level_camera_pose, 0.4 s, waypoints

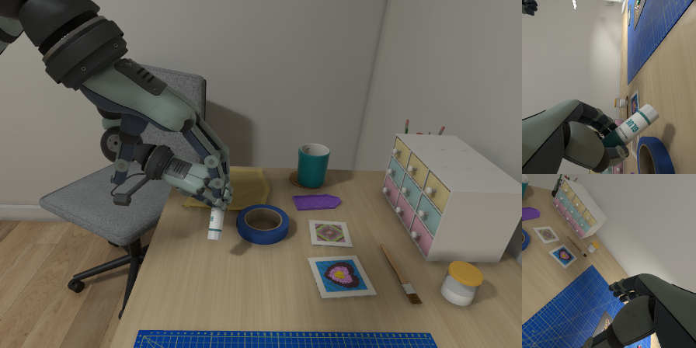R -83 173 302, 0 100 0, 100 0 3, 81, tips 13 -10 103, 18 89 104, 3 90 105, -11 90 102. L -63 365 543, 60 75 27, -71 36 60, 19, tips 13 -22 104, 18 -55 105, 4 -54 105, -11 -52 102. Camera 1208, 2 48 88, 100 -5 0
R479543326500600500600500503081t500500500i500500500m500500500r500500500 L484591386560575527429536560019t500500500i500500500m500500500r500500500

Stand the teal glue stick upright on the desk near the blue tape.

L486589381579554528454523586006t498484496i499510497m500504499r500502499
